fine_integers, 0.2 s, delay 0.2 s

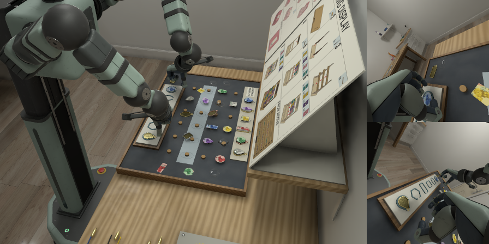R 412 -134 82, 1 0 -100, -14 99 0, 21, tips 14 16 91, 14 63 92, 5 36 62, -9 34 55. L 385 156 53, 0 -1 -100, 79 -61 1, 22, tips 14 -15 90, 13 -64 91, 5 -36 62, -8 -34 55. Base. Camera 705 -895 805, -21 73 -65, 97 26 -3
41161,-13359,8161,-2177,31217,48,2063,1360,1637,9073,1372,6276,9190,514,3644,6214,-859,3388,5493,38512,15635,5307,28152,13759,-40,2238,1359,-1505,9036,1346,-6356,9116,520,-3649,6216,-819,-3374,5516,0,0,0

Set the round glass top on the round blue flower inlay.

41237,-14127,8165,-2176,31218,32,2001,1357,1645,9072,1293,6240,9181,517,3648,6192,-861,3387,5503,42805,18461,5330,30757,5326,-76,2255,1358,-1476,9035,1308,-6375,9116,521,-3650,6228,-819,-3374,5527,-6,0,-1
